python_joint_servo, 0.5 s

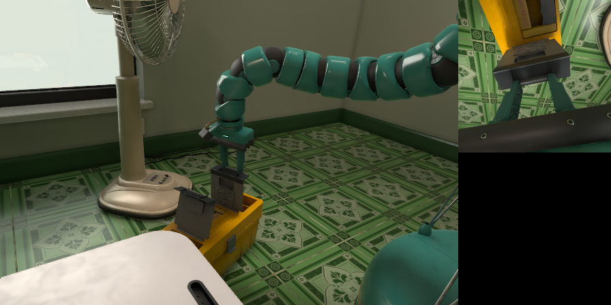R joints -33 8 31 17 47 -36 -58, 612 -258 276, -6 -17 -98, 93 -37 0, 40. Torso joints 234. Camera 471 554 663, 17 -91 -39, -98 -21 5
arm.servo_j([-0.571, 0.135, 0.539, 0.297, 0.815, -0.623, -1.004])
arm.gripper.move(0.040)
torso.move(0.234)

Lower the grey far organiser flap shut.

arm.servo_j([-0.311, 0.112, 0.506, 0.308, 0.936, -0.573, -1.171])
arm.gripper.move(0.036)
